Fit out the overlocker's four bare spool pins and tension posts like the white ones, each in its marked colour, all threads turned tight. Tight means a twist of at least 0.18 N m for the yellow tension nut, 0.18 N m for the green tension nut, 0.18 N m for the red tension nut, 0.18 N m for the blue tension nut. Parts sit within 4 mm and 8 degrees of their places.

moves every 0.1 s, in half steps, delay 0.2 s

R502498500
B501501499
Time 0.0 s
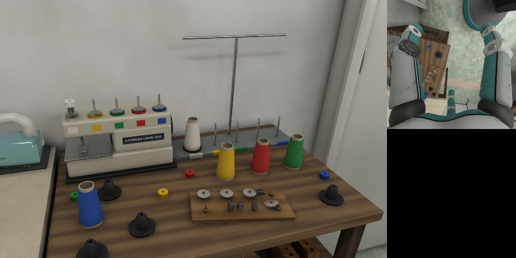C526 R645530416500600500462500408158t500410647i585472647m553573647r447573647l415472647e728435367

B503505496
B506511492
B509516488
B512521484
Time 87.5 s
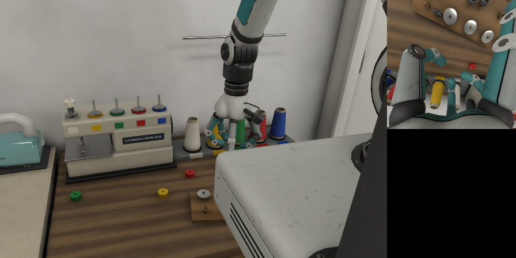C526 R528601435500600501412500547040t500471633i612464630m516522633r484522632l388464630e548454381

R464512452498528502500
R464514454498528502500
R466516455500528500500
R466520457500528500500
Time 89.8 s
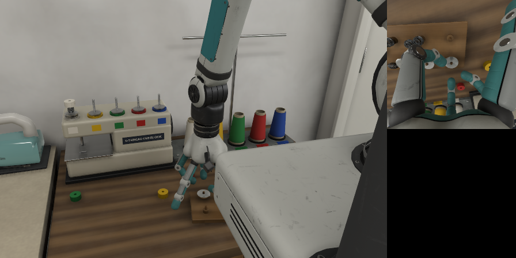C526 R511620414500600500440500580040t500472633i613464629m517523633r483522633l388464630e532461381

R504510498t500505500m497496500
R502500498t500505500m497496500r503496500
Rt500504500m497496500r503496500
Rt500504500
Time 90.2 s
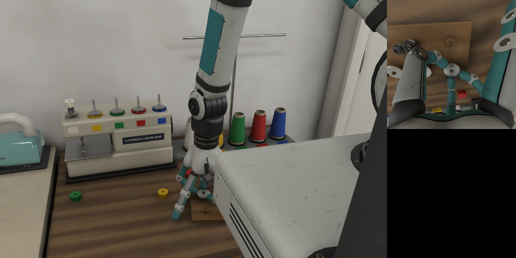C526 R511626414500600500440500580032t500476633i613464629m514519633r486519633l388464630e530467385

Rt500500499i499500501m499499498r501499499
Rt500502497i495501504m498498497r502498497l502501502
R502498500i494502505l504501504
R502496500t500504498i494502505m498497498r502497498l505502505
R502494498i494502504m498497499l505501504
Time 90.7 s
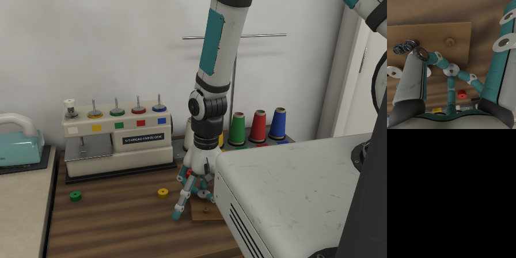C526 R511626414500600500440500580027t500478632i611464631m513517632r487517632l388464630e530467385

R502492498i494502505l504501503
R502488498i494502504l504501503
R502482498i494502504l506502505
R498468500t500504498i493502504l506502504
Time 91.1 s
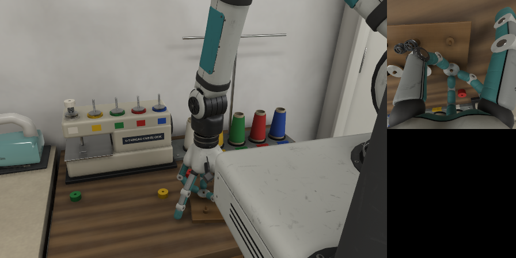C526 R511625414500600500440500580027t500478632i604467637m512517632r488517632l395466636e530466385

R488452503500502500500i494502504m499496498l506502504
R461438510500506500500i495502503l503501502
R434432518500508500500t500504497i495502503l505502503
R418432520500510500500i494502503m498496498r502497498
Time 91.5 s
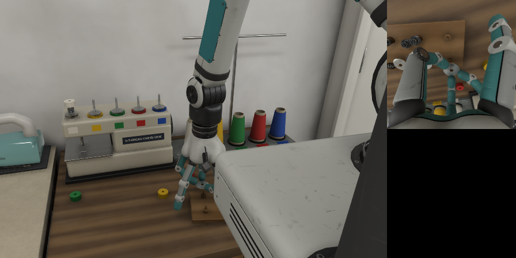C526 R509617415500600500441500580027t500478633i596469641m512517633r488517632l401468640e532462381

R414434522500512500500
R412436522500512500500l503501501
R411438524500512500500
R411438524500512502500t500505497i499500501l503501501
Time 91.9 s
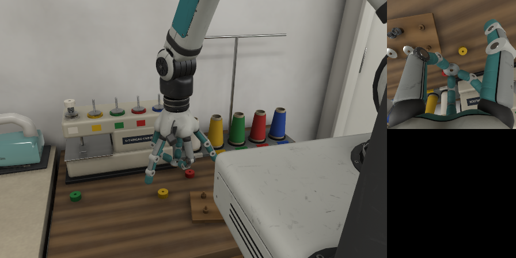C526 R491603420500600500447500585027t500478632i590471644m513517633r488517632l405469643e529457374

R411438524500510502500l504501502
R412438522500510500500
R413440524500512500500
R413440526500512502500
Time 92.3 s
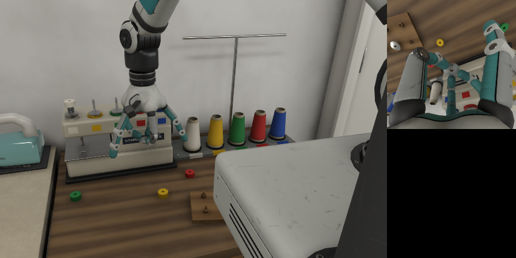C526 R471590425500600500454500589027t500478632i590471645m513517633r488517632l409471644e525458371

R413440528500512502500
R412442534500512502500
R418448543500510500500
R430460556500510500500m497496497r501496498
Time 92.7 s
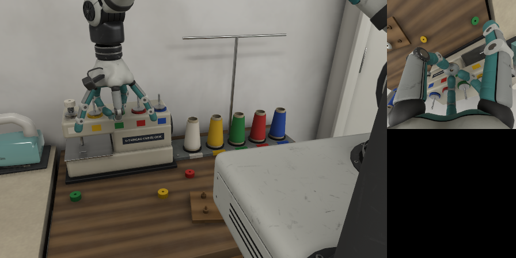C526 R452578431500600500463500593027t500479632i589471645m513517633r488517632l411471645e519463371

R445472569502510502500r502496498
R463490569502508502500t500505496
R479506556
R491508531
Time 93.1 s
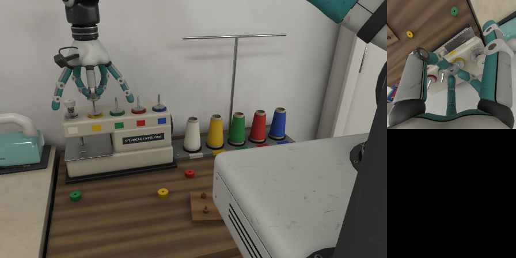C526 R438570443501600500470500595026t500479632i589471645m513517633r487517632l411471645e511476377

R499502512
R502496500
hold
hold
